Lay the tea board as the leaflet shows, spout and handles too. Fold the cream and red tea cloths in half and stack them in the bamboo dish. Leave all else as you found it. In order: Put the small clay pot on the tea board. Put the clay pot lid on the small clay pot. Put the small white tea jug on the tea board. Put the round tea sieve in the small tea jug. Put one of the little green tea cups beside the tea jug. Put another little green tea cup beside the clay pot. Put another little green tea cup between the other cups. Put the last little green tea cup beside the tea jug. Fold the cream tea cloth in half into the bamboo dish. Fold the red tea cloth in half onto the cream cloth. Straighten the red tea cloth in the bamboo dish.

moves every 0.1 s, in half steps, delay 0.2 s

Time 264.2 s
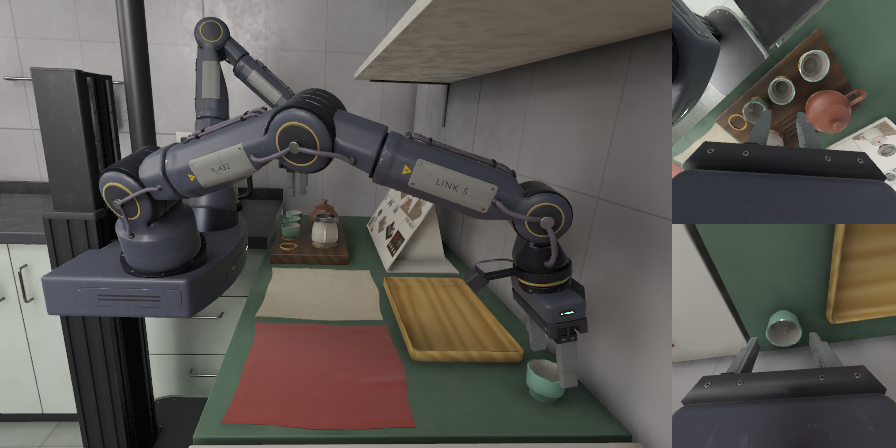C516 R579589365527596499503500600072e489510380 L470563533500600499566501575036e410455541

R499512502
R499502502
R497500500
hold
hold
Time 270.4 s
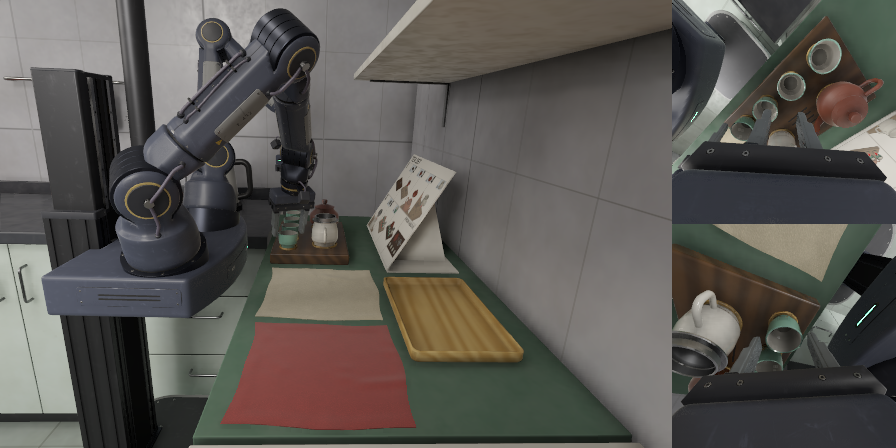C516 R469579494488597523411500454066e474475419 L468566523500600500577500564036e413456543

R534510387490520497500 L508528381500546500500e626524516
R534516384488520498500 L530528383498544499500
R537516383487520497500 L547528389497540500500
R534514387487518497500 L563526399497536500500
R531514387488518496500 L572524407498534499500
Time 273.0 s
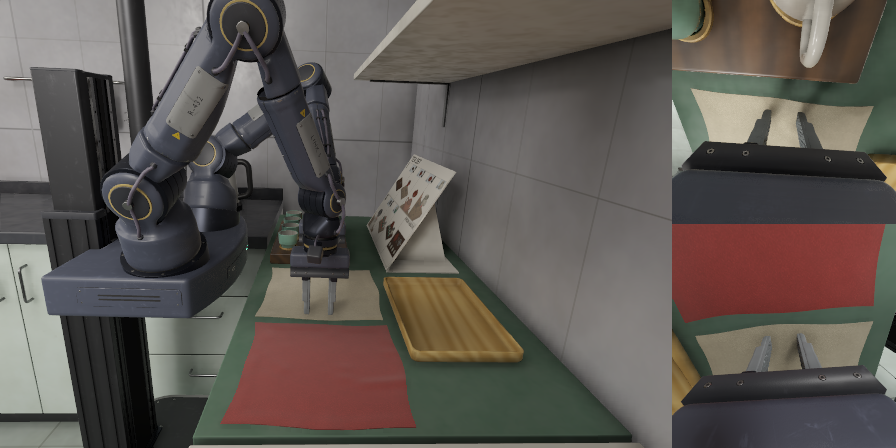C516 R492599420500600500400500499036e467473389 L492599471500600500600500501036e480484524

R498502496 L499502504500500500490
R498502496500500500490 L498502506500500500490
R498502496500500500490 L498502506500500500490
R498502496500502500490 L498502506502500501492
R498502496500502500491 L496502505502500501494
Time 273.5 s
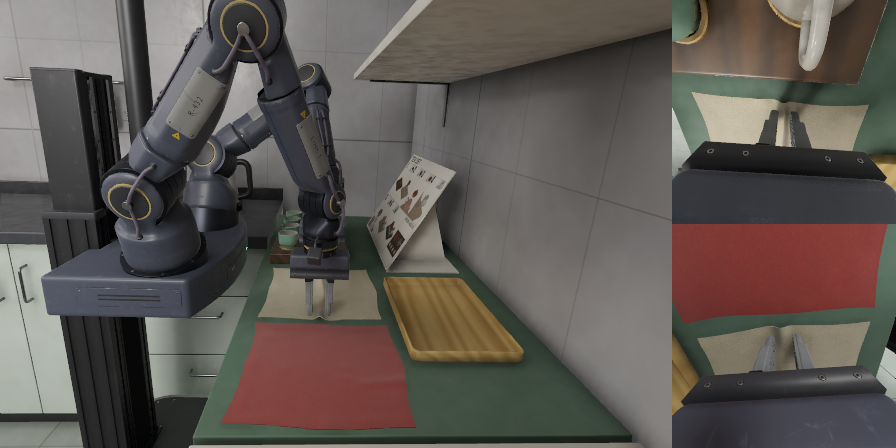C516 R492599420500600500400500499018e467473388 L492599471500600499600500501012e480484525

R497502498498500499493
R497502498498500499495 L498502503
hold
hold
R498470496499500502500 L498470503e488490518
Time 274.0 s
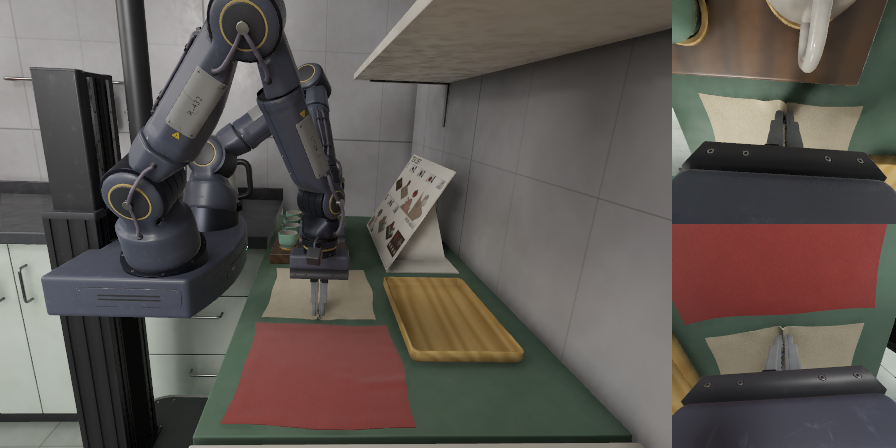C516 R492599419500600500400500499002e467472389 L492599471500600500600500501003e480484525

R500434497 L498434503
R498408499 L498408503
R502400497 L502400501
R513400493500500500500 L515402497500500500500
R530406488500500497500 L531406494500500497500
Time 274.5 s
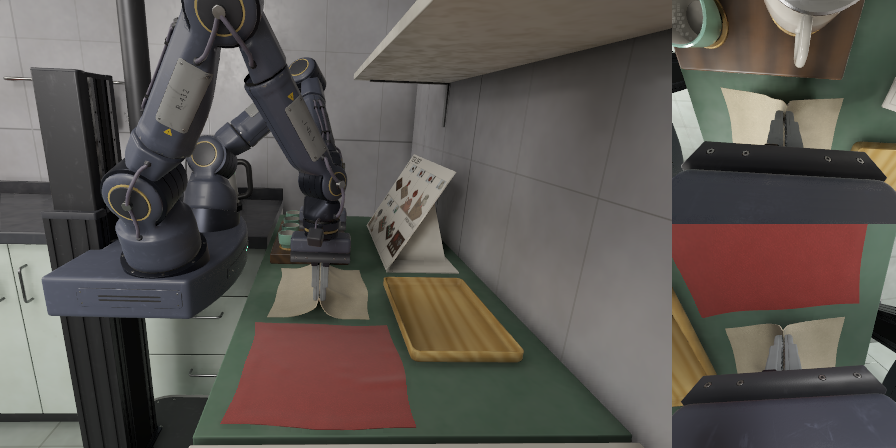C516 R493585419500600500400500499002e454465385 L492585471500600500600500501003e472476530

R552422483499498489500 L550422486502498488500
R573436476501498480500 L569436481502498481500
R586454469500498477500 L584456475503498477500
R593470470500500477500 L592472471502498478500
R595482468499500479500 L594484472501498480500e532522469
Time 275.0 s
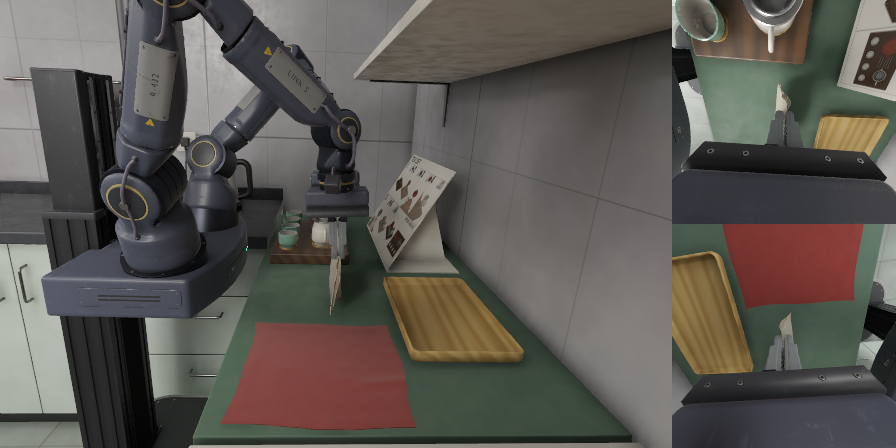C516 R506565415510600501400510498002e444462382 L504564468510600500600491502003e467472529

R593488470499500482500 L592490474501500483500e537526470
R591492470498500486500 L590496474501500486500e537530466
R589498469499498489500 L588500476501500486500e536532462
R589502469500498487500 L590504474500498487500e536536462
R588502470500500487500 L587504475500498487500e535538459
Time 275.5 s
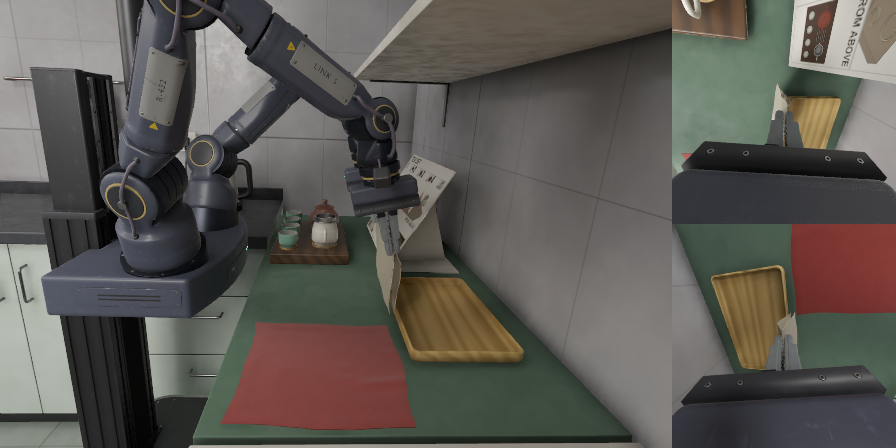C516 R530561408524597501403524498002e454467381 L529561460524597500597476503003e476478521

R589502472499500489500 L590504474502500488500e535544456
R589504472499500489500 L588506476502500488500
R591504470500500487500 L591506476500498487500
R588502470500500487500 L587504475500498487500
R581500472499500489500 L582504478502500488500
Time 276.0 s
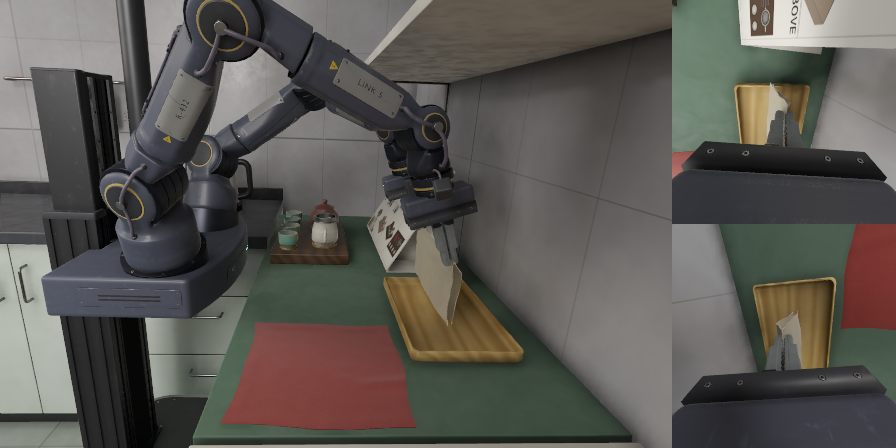C516 R554563400533594502406533497002e467476380 L552563452533594501594467504003e484490509

R568502475497500490500 L571504482500500490500
R542500485 L543502491501500493500
hold
hold
hold
